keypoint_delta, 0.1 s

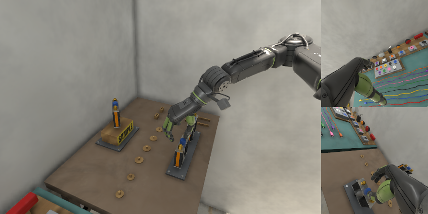R 75 408 483, 0 100 0, -99 0 -16, 33, tips 15 22 125, 24 71 126, 7 70 126, -10 40 66, -21 39 60. L -135 165 -165, 0 100 0, 99 0 -14, 96, tips 15 12 123, 21 -106 124, 4 -106 125, -13 -107 122, -28 -104 102. Base. Camera 547, 2 52 85, 100 -3 0

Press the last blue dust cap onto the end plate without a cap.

R514502501504500500495500499t500500500i500500500m500500500r500500500l500500500 L500500500499501500499501500
